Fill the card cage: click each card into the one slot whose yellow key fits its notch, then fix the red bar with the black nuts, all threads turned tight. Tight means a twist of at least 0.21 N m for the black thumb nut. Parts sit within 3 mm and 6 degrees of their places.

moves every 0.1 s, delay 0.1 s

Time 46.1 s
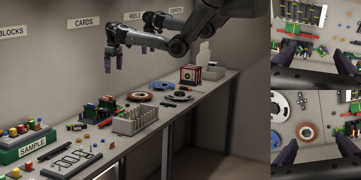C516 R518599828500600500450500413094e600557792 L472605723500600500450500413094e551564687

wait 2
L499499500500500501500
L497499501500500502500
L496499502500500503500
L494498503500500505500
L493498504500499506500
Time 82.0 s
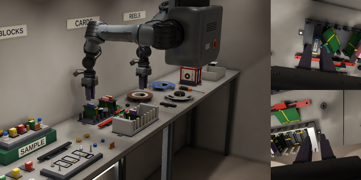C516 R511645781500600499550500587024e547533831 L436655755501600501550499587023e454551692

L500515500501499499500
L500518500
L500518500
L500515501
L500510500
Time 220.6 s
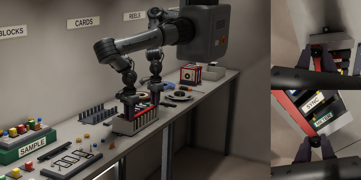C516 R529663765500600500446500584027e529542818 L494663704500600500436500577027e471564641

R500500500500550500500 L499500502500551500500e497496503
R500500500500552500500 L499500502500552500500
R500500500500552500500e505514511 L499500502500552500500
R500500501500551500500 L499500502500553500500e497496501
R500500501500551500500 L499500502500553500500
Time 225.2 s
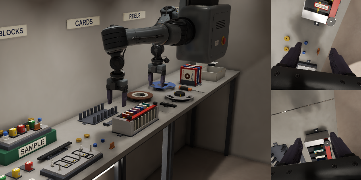C516 R531641784500600500585500447070e549542848 L478641692499600500590501457070e480548624

done
